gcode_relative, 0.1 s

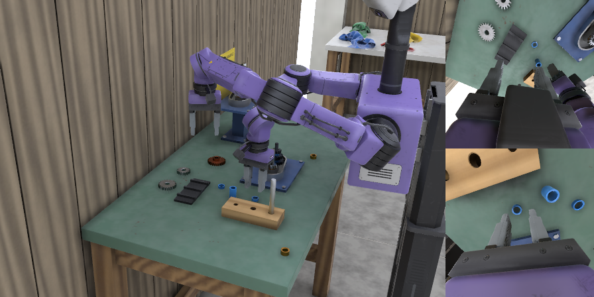R 401 153 49, 0 2 -100, 98 -22 0, 36. L 570 140 202, 0 0 -100, -94 -34 0, 61. Base. Camera 96 1508 807, 26 -87 -42, -95 -30 2

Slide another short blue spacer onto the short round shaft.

T1 G91 G1 X-0.2 Y0.7 Z0.3
